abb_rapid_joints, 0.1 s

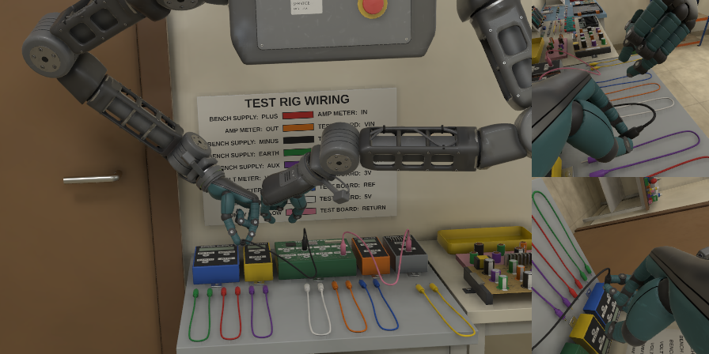R joints -19 26 -78 120 -46 -47 -11, 124 84 190, 64 -1 -77, 2 100 1, 13, tips 15 27 124, 15 67 125, 6 44 74, -10 40 66. L joints 56 59 -118 112 111 -34 -57, 161 164 139, -50 -1 -87, -1 100 0, 0, tips 15 -35 124, 16 -57 125, 7 -45 63, -10 -43 55. Torso joints 590. Base. Camera -1296 153 610, 97 -3 -23, -4 -100 -4
T_ROB_R: MoveAbsJ [-19.0,26.3,-78.0,120.1,-46.3,-47.2,-10.6], vmax, fine, tool0;
T_ROB_R: g_MoveTo 13.5;
T_ROB_R: Set_thumb [15.2,26.7,124.3];
T_ROB_R: Set_index [15.2,66.6,125.2];
T_ROB_R: Set_middle [6.5,43.7,74.0];
T_ROB_R: Set_ring [-10.0,40.3,66.0];
T_ROB_L: MoveAbsJ [56.0,58.8,-117.9,111.8,110.5,-34.3,-57.2], vmax, fine, tool0;
T_ROB_L: g_MoveTo 0.4;
T_ROB_L: Set_thumb [15.2,-35.4,124.2];
T_ROB_L: Set_index [16.0,-56.7,125.4];
T_ROB_L: Set_middle [6.8,-45.1,63.2];
T_ROB_L: Set_ring [-9.9,-42.9,55.5];
Set_torso [590.2];
Set_base [0.0,0.0,0.0];

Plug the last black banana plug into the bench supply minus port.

T_ROB_R: MoveAbsJ [-22.8,20.4,-81.0,111.5,-66.2,-45.8,-4.4], vmax, fine, tool0;
T_ROB_R: Set_thumb [15.2,26.0,124.2];
T_ROB_R: Set_index [15.1,66.3,125.2];
T_ROB_R: Set_middle [6.4,43.8,74.1];
T_ROB_R: Set_ring [-10.0,40.3,65.7];
T_ROB_L: MoveAbsJ [56.0,58.9,-117.8,111.7,110.5,-34.3,-57.2], vmax, fine, tool0;
T_ROB_L: g_MoveTo 0.0;
T_ROB_L: Set_thumb [16.1,-45.1,121.3];
T_ROB_L: Set_index [17.5,-47.6,122.1];
T_ROB_L: Set_middle [6.8,-45.1,63.1];
T_ROB_L: Set_ring [-9.9,-42.1,56.3];
Set_base [0.0,0.1,0.0];
